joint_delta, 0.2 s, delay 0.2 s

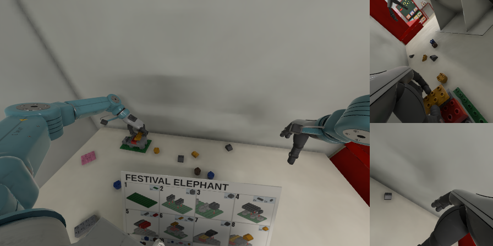R joints 99 47 -86 115 -121 81 -110, 526 -178 259, 0 0 -100, 100 0 0, 96, tips 15 -12 123, 21 106 124, 4 106 125. L joints 82 63 -97 55 136 -70 -100, 488 455 81, 1 0 -100, -23 97 -1, 16, tips 17 -25 107, 18 -67 108, 6 -45 63. Torso joints 302. Base. Camera 148 34 586, 70 30 -65, 40 -92 0

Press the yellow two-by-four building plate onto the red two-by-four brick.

R499500499500499499500500 L481482508413514447431485t500498498i501505498m500500500 B500500500
